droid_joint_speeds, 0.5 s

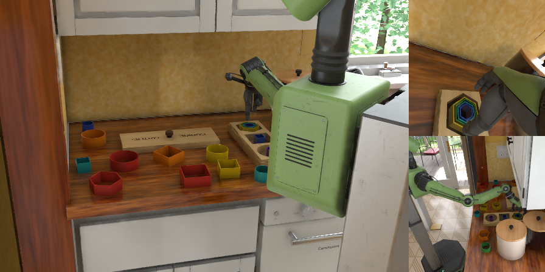R joints 50 38 51 -78 42, 602 -596 90, 1 0 -100, 39 -92 1, 75, tips 15 2 124, 24 91 126, 7 92 126, -10 40 66. Torso joints 750. Base. Camera -317 823 710, 57 -72 -39, -78 -63 2

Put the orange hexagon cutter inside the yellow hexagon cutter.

[0.00, 0.00, 0.00, 0.00, 0.00, 0.21, 0.000, 0.000, 0.000, 0.000, 0.000, 0.000, 0.000, 0.000, 0.000, 0.000, 0.000, 0.000, 0.000, -0.145, 0.000, 0.006]
